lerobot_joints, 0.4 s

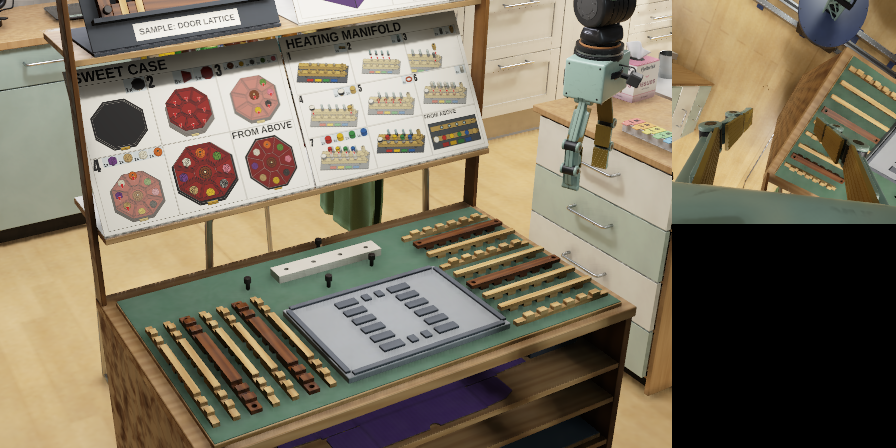R joints 0 25 115 -1 40 -21, 683 1 170, 0 -1 -100, -38 93 -1, 120. Torso joints 87. Base. Camera -620 1306 950, 78 -43 -45, -49 -87 0
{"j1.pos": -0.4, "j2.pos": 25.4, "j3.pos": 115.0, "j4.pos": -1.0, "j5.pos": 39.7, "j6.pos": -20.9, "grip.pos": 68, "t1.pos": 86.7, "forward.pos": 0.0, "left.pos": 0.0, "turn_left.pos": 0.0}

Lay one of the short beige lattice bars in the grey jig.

{"j1.pos": -4.5, "j2.pos": 27.1, "j3.pos": 114.3, "j4.pos": -0.1, "j5.pos": 38.8, "j6.pos": -35.3, "grip.pos": 29, "t1.pos": 86.7, "forward.pos": 0.0, "left.pos": -0.1, "turn_left.pos": 0.0}
